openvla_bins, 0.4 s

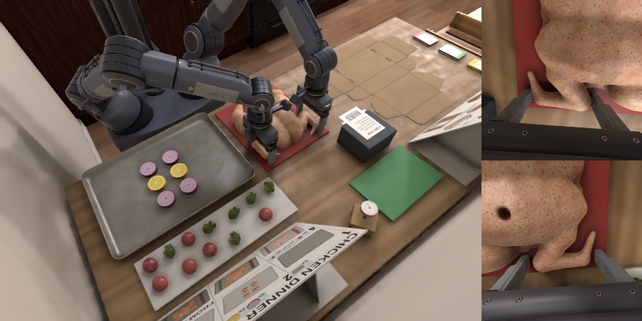R 62 -36 898, 7 58 82, 57 65 -51, 101. L 231 -138 956, 7 57 82, -56 -66 50, 92. Base. Camera 742, -7 -57 -82

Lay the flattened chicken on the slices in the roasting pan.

127 128 128 128 128 128 197 129 128 128 128 128 128 182 128 128 128
